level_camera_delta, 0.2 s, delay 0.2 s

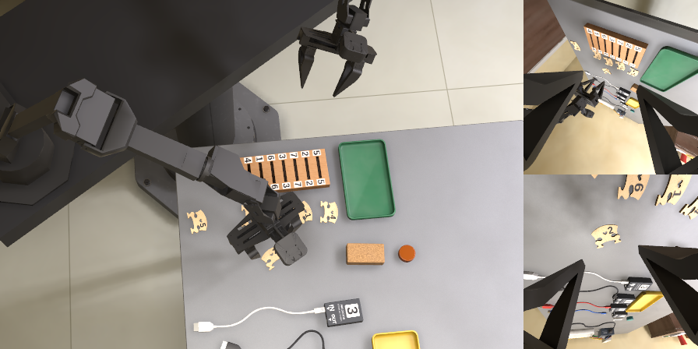R 36 1611 440, 18 97 -19, 82 -3 57, 66. L 127 1517 731, -31 69 -65, 94 32 -11, 66. Camera 1688, 1 94 34, 100 -1 0

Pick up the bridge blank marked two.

R506513495498498500500 L487505469478555448500
